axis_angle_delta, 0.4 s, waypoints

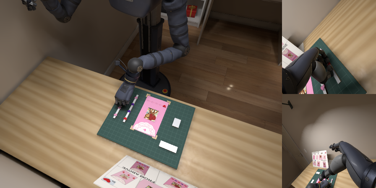R 450 -72 487, -9 93 -35, 94 20 28, 96, tips 15 -12 123, 21 106 124, 4 106 125, -13 107 122, -28 104 102. L 450 210 15, 0 0 -100, -100 1 0, 2, tips 18 -34 106, 19 -59 107, 7 -43 72, -10 -40 63, -21 -40 57. Camera 758 584 813, -42 -34 -84, -58 81 -4

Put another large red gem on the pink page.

right position: 0.0 0.0 0.0
left position: -0.1 0.1 0.3; rotation: 0.50 0.83 0.25 0.1; gripper: 0.0; thumb: 0.1 -0.2 -0.2; index: 0.1 0.5 -0.2; middle: 0.0 0.0 -0.5; ring: 0.0 0.0 -0.5; little: 0.1 -0.1 -0.3
